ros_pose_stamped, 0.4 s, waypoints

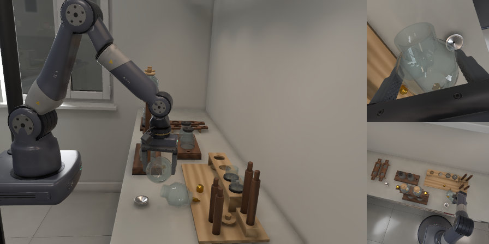R 465 -54 983, 1 3 -100, -97 24 0, 84. Base. Camera 430 -908 1399, 12 95 -28, 99 -11 5
pose: {position: {x: 0.4648, y: -0.0536, z: 0.9834}, orientation: {x: -0.617, y: 0.786, z: 0.009, w: 0.013}}
gripper: {position: 0.0842}
base: {forward: 0.0000, left: 0.0000, turn_left: 0.000}

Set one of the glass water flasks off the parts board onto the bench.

pose: {position: {x: 0.4711, y: -0.1590, z: 0.9159}, orientation: {x: -0.763, y: 0.644, z: -0.036, w: -0.032}}
gripper: {position: 0.0744}
base: {forward: 0.0000, left: -0.0001, turn_left: 0.000}
